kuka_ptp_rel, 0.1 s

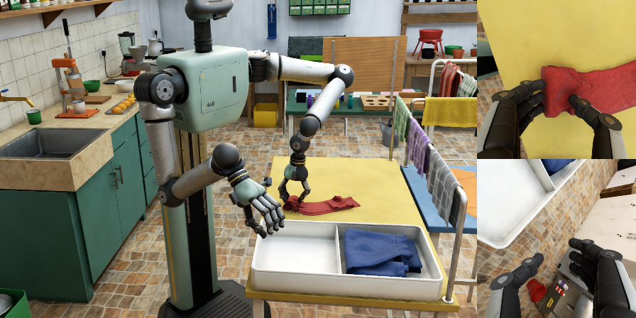R joints 7 5 -6 125 40 -90 -32, 579 -263 222, 66 0 -75, 75 0 66, 40, tips 0 -30 145, 23 28 147, 0 28 147, -23 28 147. L joints 82 48 -123 128 -60 -22 10, 294 211 41, -9 -4 -99, 89 43 -10, 37, tips 0 28 145, 23 -26 146, 0 -26 146, -23 -26 146. Torso joints 815. Base. Camera 1299 -1078 869, -66 65 -37, 71 70 -4

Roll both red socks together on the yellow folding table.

R: GRIP(39.8)
L: PTP_REL {A1 0.65, A2 0.27, A3 0.11, A4 0.63, A5 -0.64, A6 -0.40, A7 0.55}
L: GRIP(37.7)
